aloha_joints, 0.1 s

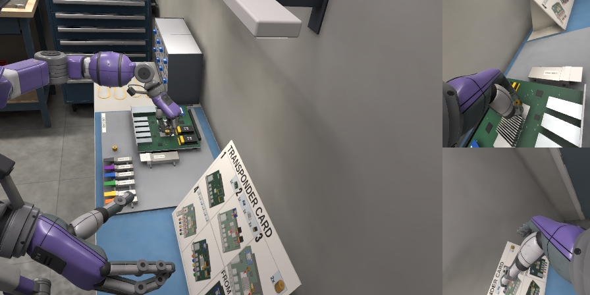R joints 38 75 41 139 -114 95 -42, 421 -356 414, 86 43 -27, 35 -89 -30, 96, tips 15 -12 123, 21 106 124, 4 106 125, -13 107 122. L joints 89 64 -65 76 101 -58 -38, 569 366 55, 0 0 -100, -76 65 0, 5, tips 15 -32 124, 16 -60 125, 7 -44 66, -10 -42 59. Torso joints 438. Base. Camera 397 -669 815, 28 74 -61, 96 -26 11
[1.561, 1.123, -1.142, 1.323, 1.759, -1.008, -0.661, 0.05, 0.015, -0.032, 0.124, 0.016, -0.060, 0.125, 0.007, -0.044, 0.066, -0.010, -0.042, 0.059, 0.671, 1.310, 0.715, 2.422, -1.995, 1.660, -0.738, 1.00, 0.015, -0.012, 0.123, 0.021, 0.106, 0.124, 0.004, 0.106, 0.125, -0.013, 0.107, 0.122, 0.438, 0.000, 0.000, 0.000]

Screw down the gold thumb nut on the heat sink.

[1.559, 1.189, -1.190, 1.496, 1.501, -0.881, -0.150, 0.07, 0.015, -0.031, 0.124, 0.015, -0.062, 0.125, 0.006, -0.044, 0.067, -0.010, -0.042, 0.059, 0.671, 1.310, 0.715, 2.422, -1.995, 1.660, -0.738, 1.00, 0.015, -0.012, 0.123, 0.021, 0.106, 0.124, 0.004, 0.106, 0.125, -0.013, 0.107, 0.122, 0.438, 0.000, 0.000, 0.000]
